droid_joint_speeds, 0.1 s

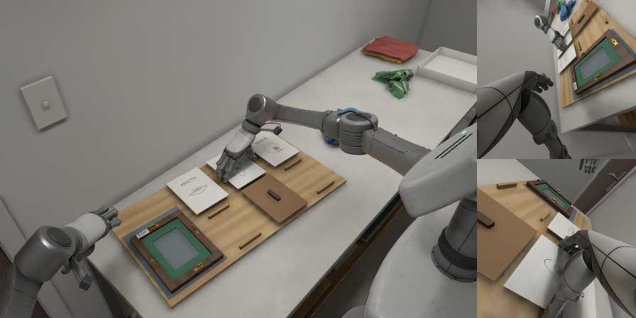R joints 64 41 -64 33 -59 74 87, 749 -250 769, 1 2 -100, 9 100 2, 104, tips 7 -22 128, 25 119 131, 6 118 133, -12 118 129. L joints 79 77 -94 89 -42 26 96, 701 292 917, 44 4 -89, -27 96 -9, 104, tips 7 26 126, 25 -129 125, 7 -129 125, -11 -129 121. Torso joints 621. Base. Camera 39 442 1677, 54 -53 -65, -71 -70 -2

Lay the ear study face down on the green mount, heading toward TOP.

[0.00, 0.00, 0.00, 0.00, 0.00, 0.00, 0.00, 0.00, -0.001, 0.072, 0.016, -0.010, -0.028, 0.001, 0.000, -0.013, 0.000, 0.000, 0.000, 0.000, 0.00, 0.00, 0.00, 0.00, 0.00, 0.00, 0.00, 0.00, 0.000, 0.000, 0.000, 0.000, 0.000, 0.000, 0.000, 0.000, 0.000, 0.000, 0.000, 0.000, 0.000, 0.000, 0.000, 0.00]
